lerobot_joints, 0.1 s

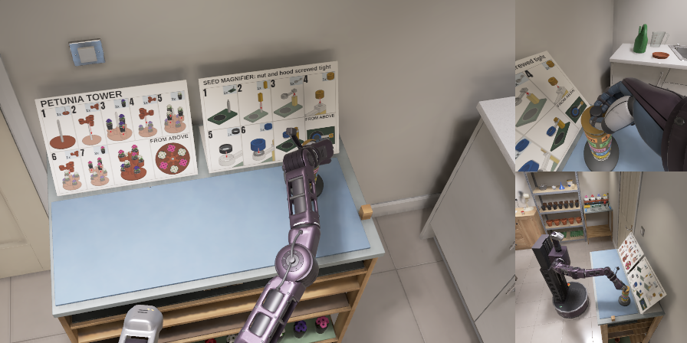R joints 114 35 -113 42 -107 55 -78, 732 -381 216, 66 18 -73, 29 -96 2, 15, tips 13 25 104, 19 53 105, 4 52 105, -8 36 47, -18 35 43. Torso joints 518. Base. Camera -326 -176 1551, 58 -3 -81, 1 -100 5
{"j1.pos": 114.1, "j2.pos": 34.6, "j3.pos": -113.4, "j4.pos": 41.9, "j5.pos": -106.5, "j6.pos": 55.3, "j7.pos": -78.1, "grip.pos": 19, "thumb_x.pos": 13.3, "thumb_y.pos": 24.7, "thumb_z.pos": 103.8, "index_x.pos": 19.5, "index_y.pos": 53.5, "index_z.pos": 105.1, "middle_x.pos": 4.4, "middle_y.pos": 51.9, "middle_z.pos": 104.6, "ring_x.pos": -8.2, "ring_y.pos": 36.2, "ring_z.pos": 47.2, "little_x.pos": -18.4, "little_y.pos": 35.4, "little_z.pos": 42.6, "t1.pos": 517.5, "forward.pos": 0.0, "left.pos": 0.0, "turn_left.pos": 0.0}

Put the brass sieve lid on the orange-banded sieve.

{"j1.pos": 113.9, "j2.pos": 35.4, "j3.pos": -113.8, "j4.pos": 43.5, "j5.pos": -107.3, "j6.pos": 55.0, "j7.pos": -76.7, "grip.pos": 1, "thumb_x.pos": 13.9, "thumb_y.pos": 37.7, "thumb_z.pos": 99.8, "index_x.pos": 18.6, "index_y.pos": 47.0, "index_z.pos": 103.1, "middle_x.pos": 4.7, "middle_y.pos": 46.2, "middle_z.pos": 102.5, "ring_x.pos": -8.3, "ring_y.pos": 35.5, "ring_z.pos": 46.8, "little_x.pos": -18.0, "little_y.pos": 35.0, "little_z.pos": 42.7, "t1.pos": 517.6, "forward.pos": 0.0, "left.pos": -0.1, "turn_left.pos": 0.0}
